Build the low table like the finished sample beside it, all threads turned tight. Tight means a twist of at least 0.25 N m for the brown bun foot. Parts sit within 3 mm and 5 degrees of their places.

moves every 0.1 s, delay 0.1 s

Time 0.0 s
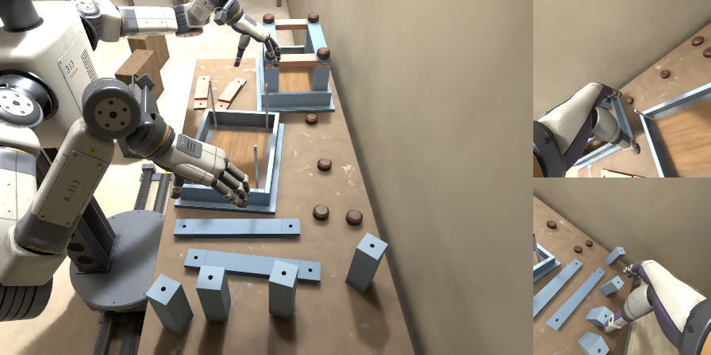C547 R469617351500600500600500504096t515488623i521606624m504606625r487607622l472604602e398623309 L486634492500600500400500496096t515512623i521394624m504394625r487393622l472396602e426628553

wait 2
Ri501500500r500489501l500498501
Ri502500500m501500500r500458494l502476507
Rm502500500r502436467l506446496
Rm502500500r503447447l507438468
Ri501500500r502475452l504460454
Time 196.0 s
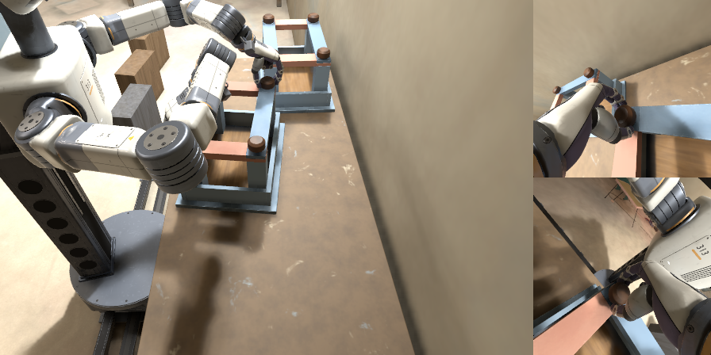C547 R443649424500600500406500465041t514518625i524575626m506575626r490540566l478539560e455603357 L494649492500600500408500462040t516480624i523425626m506426625r490460563l479460557e422616548

R500500500500541500500t502513498i499496499m500496498r500500497l501500497 L500500500500541500500r500500497l501500498
R500500499500547500500i499495499m500495498e478501464 L500500500500547500500r500500497l500500498
R500500500500548500500m500494499r500500497l501501497 L500500500500548500500r500500497l500500498
R500500500500548500500i499494500r500500497 L500500500500548500500
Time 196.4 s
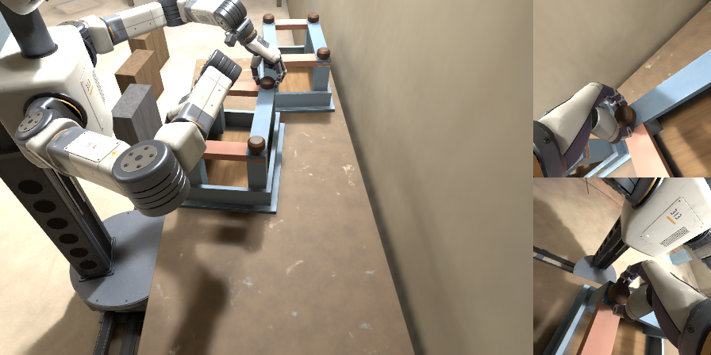C547 R443649423500600499403500524039t515520624i524575625m507575625r490540563l479539557e449603346 L494649492500600500402500521039t515480624i524426626m505427626r490460560l479460554e416620556

R500500499500548500500l501501498e469503463 L500500501500548500500m501506498r500499497l500499498
R500500499500548500500r500500497l500500498 L500500501500549500500
R499500500500548500500t501510499i499495499l500500498 L500500501500549500500
R499500500500548500500t501511498r500501497l500500498 L500501501500549500500t499488498r499499499l500499499
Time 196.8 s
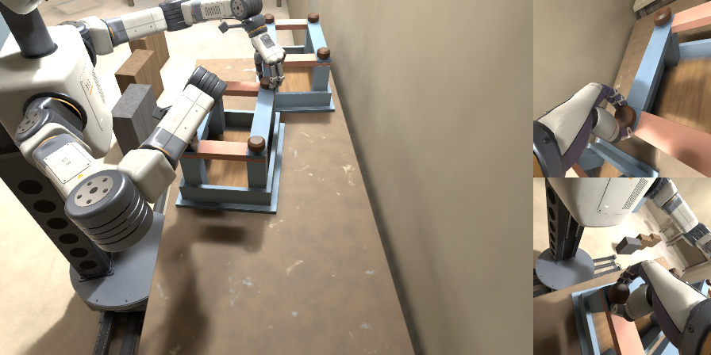C547 R443649423500600499442500582039t515520624i524574626m507575625r490540560l479540555e436605331 L494649492500600500439500579039t516480624i524426626m506426626r490459557l479459552e416625556

R500501500500547500500t501508499i500497499m499496499l500501498 L500500500500548500500
R500501500500547500500t502509499r500501498l500501498e475504482 L500500501500547500500
R499500500501545500500i500496500 L500500501500545500500r500498499l500499499
R499500501501531500500t501508499i499497500r499501499l500501499 L500500500500531499500
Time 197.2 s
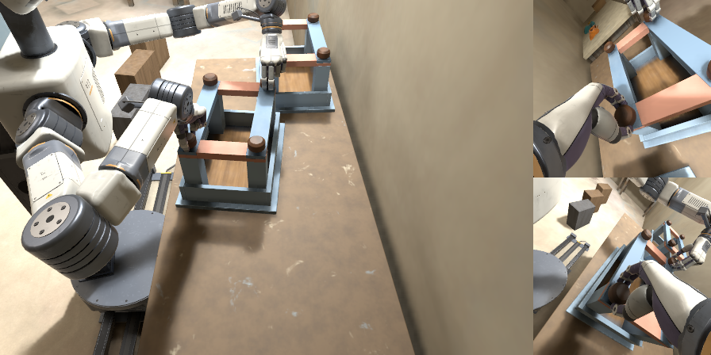C547 R443649423500600499508501600040t515520624i524574625m506574625r491541557l479541552e424608321 L494649492500600500505500600039t515480624i524426626m506426626r490459557l478459552e425625544

R500500501t501509499i499496500 L500500500500513499500
Rr499501499
Rt502510498r500502499 L500500501
Rr500501499 Lt501490498i499505499m500506498
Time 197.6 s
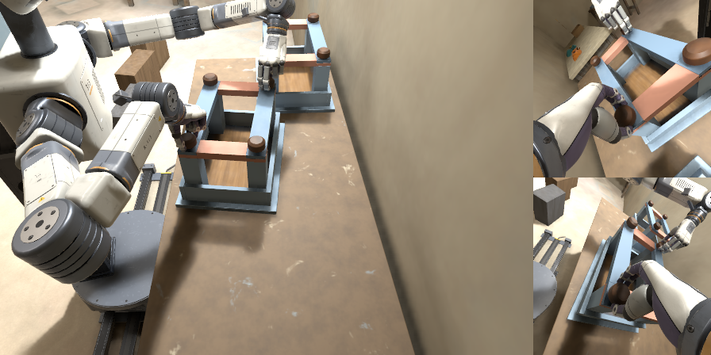C547 R443649423500600500527500596040t515519625i524574626m506574625r490542556l478542551e422608319 L494649492500600499524501597039t514480624i524426626m506426625r490457556l478458551e429623536

R500500500500496500500t501504500i500499500m500499500 L500500501501495500500t500496500i500502500m500502500
R500500500500489500500t500499500i500501500m500501500r500499501 L500500501500488500500t500501500i500499500m500499500e494501514
R500500500499475500500t499497500i500503500m500503500 L500500501500475500500t500503500i500497500m500497500
R501501501499460500500t499495500i500504500m500505500 L500501501500460500500t500505500i500495500m500495500
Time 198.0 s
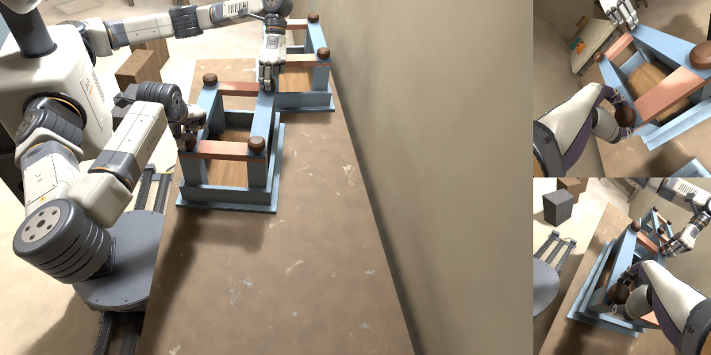C547 R443649423500600500515500599042t516518625i524575626m506575626r490542556l478542551e422608319 L494649492500600500512500599041t514481625i525425626m506425626r490457556l478458551e428623538

R501501501500453500500t499494500i500506500m500506500r500499502l501498502 L500501501500452500500t501506500i499494500m500494500r500502503l501502502e474506540
R501500501501450500500t500496500i500504500m500503500r500497503l501498503 L500500501499450500500t501504500i499496500m500496500r500503504l500501502
R500500500500450500500r500499506l500498505 L499499499499450500500r500502506l500501504
R500500500500450500500r500500504l500499504 L499499499499451500500l500501503
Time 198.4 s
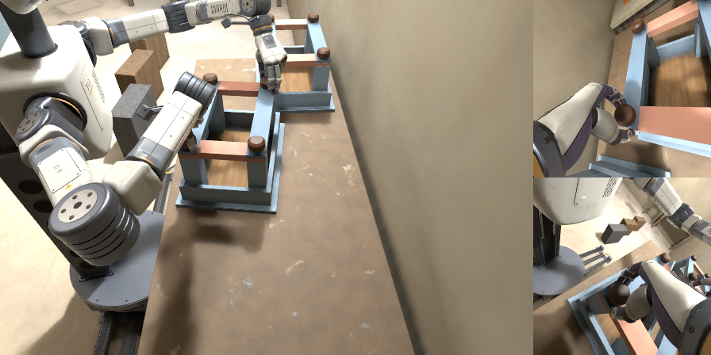C547 R443649423500600500449500586052t515513625i524581626m506581626r490540559l479540554e432607326 L494650492500600501446499584052t515487625i524419626m506419626r490460559l478459553e419625553

R500500500500450500500r500500503 L499500499500450500500l501503504
R501500500500450500500r500500502l501500502e531494538 L500500499500450500500r500500502l501502503
R501500500500450500500i500499500r500500502 L500500499499450500500r500500502l501501503
R500500500500451500500r500500502l500500502e525492539 L500500499499450500500r500500502e511485484
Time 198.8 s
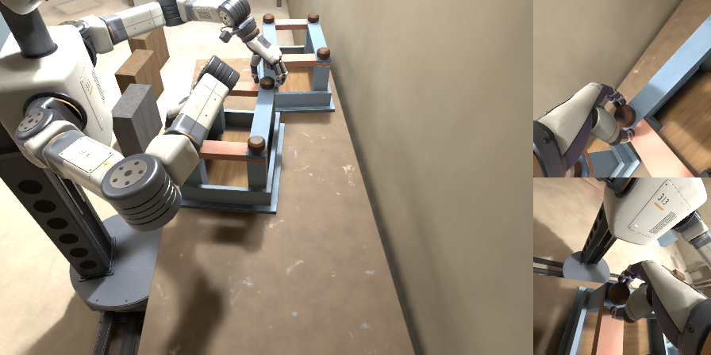C547 R443649423500600500404500528053t515513625i524581626m506580626r490540563l479539557e446606340 L494650492499600500404499526053t515487625i524419626m506419626r490460563l479462557e415620558

R500501501500451500500r500500502e520489537 L501500499500450500500r500500502
R500501501500452499500r500500502 L501499499501452500500r500500502l500500501
R500500500500467499500 L500499500501466500500
R500500500500488500500 Ll500500501
